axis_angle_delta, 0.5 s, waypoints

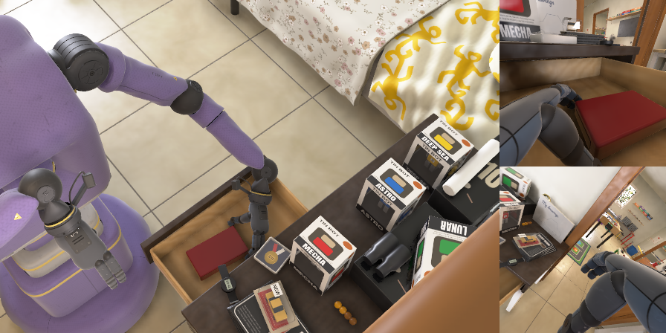R 475 45 1088, 0 0 -100, 100 0 0, 83, tips 17 -11 104, 26 92 107, 7 92 107. L 475 383 655, -9 -67 -73, -98 19 -5, 83, tips 17 18 100, 26 -99 103, 7 -99 103. Camera 952 11 2162, -37 31 -87, 64 77 1

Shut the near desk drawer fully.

right rotation: 0.86 -0.51 -0.07 0.1
left position: -2.5 0.2 8.8; rotation: -0.40 -0.52 0.75 6.2; thumb: 0.0 0.0 0.0; index: 0.0 0.0 0.0; middle: 0.0 0.0 0.0
